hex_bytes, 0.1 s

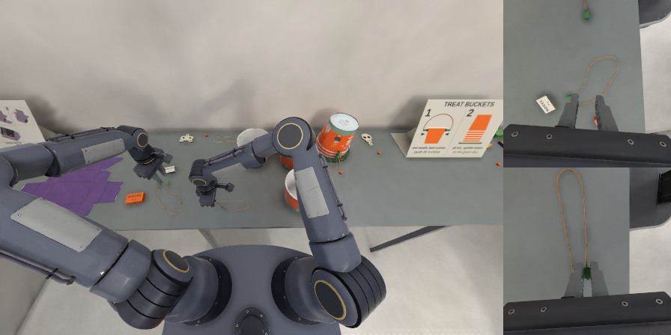R -163 702 321, -1 100 0, -3 0 -100, 10. L -363 612 387, 0 100 0, -29 0 -96, 25. Base. Head 0 54. Camera 776, 0 81 58, 100 0 0

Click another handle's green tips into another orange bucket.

8DC7F97618047F97F4FFF8D87F68B97FC80177FC6A800800800800800
